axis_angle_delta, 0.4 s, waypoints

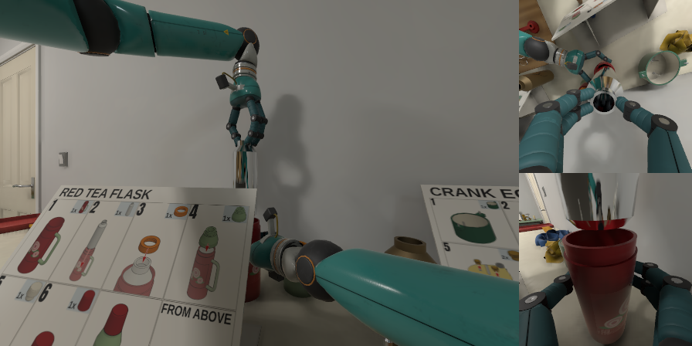R 480 366 117, 30 93 -20, 95 -31 1, 70, tips 0 -47 145, 12 40 146, -12 40 146. L 479 372 372, 0 0 -100, 0 100 0, 28, tips 0 22 144, 12 -23 146, -12 -23 146. Base. Head 41 0. Camera 176 59 291, 75 66 0, 66 -75 0

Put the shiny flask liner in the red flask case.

right position: 0.0 0.0 -0.2; rotation: -0.98 0.22 0.02 0.2; gripper: 5.5; thumb: 0.0 3.2 -0.5; index: 0.0 -2.5 -0.6; middle: 0.0 -2.5 -0.6
left position: -0.1 0.0 -11.0; rotation: -0.52 -0.84 0.14 0.1; gripper: 1.3; thumb: 0.0 -2.4 -1.0; index: 0.0 2.1 -0.7; middle: 0.0 2.1 -0.7
base: 0.0 0.0 0.0
head: 0.0 -0.1
